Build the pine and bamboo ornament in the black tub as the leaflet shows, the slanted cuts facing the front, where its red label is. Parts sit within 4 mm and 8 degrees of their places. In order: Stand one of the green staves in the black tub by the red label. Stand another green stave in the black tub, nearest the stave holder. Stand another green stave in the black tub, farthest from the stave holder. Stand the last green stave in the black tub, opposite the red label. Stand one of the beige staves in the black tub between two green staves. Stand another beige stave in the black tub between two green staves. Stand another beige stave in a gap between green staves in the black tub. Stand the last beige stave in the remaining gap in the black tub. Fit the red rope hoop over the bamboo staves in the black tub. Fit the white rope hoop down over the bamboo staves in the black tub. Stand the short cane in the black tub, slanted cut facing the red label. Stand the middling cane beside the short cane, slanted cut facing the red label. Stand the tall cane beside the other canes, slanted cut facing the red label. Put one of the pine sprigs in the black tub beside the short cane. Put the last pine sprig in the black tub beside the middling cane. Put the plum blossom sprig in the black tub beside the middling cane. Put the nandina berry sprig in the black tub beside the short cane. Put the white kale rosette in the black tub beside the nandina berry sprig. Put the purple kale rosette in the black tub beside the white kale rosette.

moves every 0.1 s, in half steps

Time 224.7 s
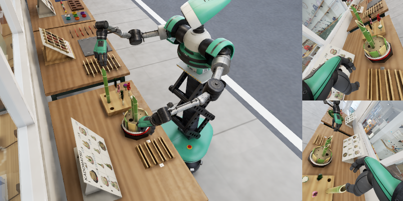C542 R423708569500600500495500400042t515518624i524575626m506575625r490541566l478539560e468704645 L491747461499600500585501448037t515479624i524427625m507428625r490460566l479461560e578701493

R472528531
R491530511
R500520500
hold
hold
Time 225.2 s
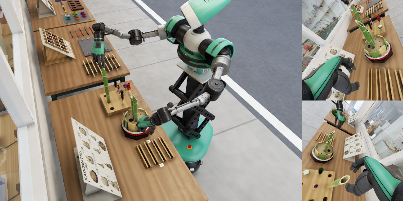C542 R419713573500600501498501400042t515518624i524575626m506575625r490541566l478539560e468706647 L491747461499600500585501448037t515479624i524427625m507428625r490460566l479461560e578701493

hold
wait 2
R500514500
R500530500e503514512
R498540502e502516516
R498540504
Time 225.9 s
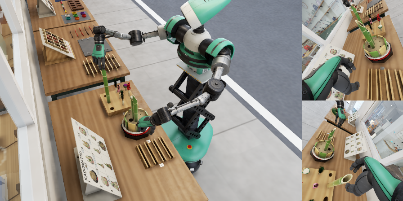C542 R419719573500600501498501400042t515518624i524575626m506575625r490541566l478539560e468708649 L491747461499600500585501448037t515479624i524427625m507428625r490460566l479461560e578701493

R500546502
R500550500
R500552500
R500548500
R500540500
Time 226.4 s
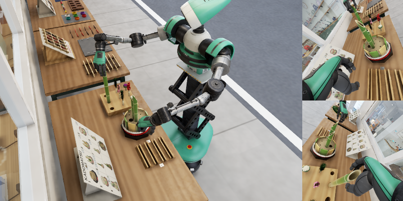C542 R419732574500600501498501400042t515518624i524575626m506575625r490541566l478539560e470714652 L491747461499600500585501448037t515479624i524427625m507428625r490460566l479461560e578701493

R500528502
hold
R502504500
hold
hold
R500498500t500503500i500496500m500497500
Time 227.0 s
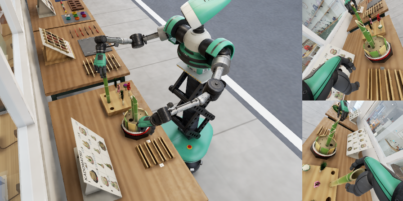C542 R419735574500600501498501400042t515518624i524575626m506575625r490541566l478539560e470716653 L491747461499600500585501448037t515479624i524427625m507428625r490460566l479461560e578701493

Rt500505500i500494500m500495500
Rt500505500i500494500m500495500
Rt500504500i500494500m500495500
Rt500503500i500494500m500495500
Rt500503500i500494500m500495500
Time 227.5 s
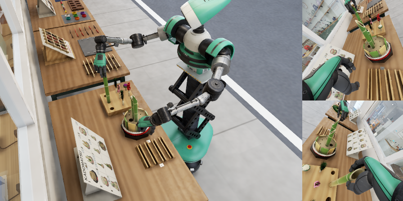C542 R419734574500600501498501400028t515524624i524566626m506568625r490541566l478539560e470716653 L491747461499600500585501448037t515479624i524427625m507428625r490460566l479461560e578701493

Rt500503500i500494500m500495500
Rt500504500i500494500m500495500
Rt500499500i500498499m500495500
Rt500504499i499497499m500498499
Rt501513497i499494498m500496498r500500498l501501498
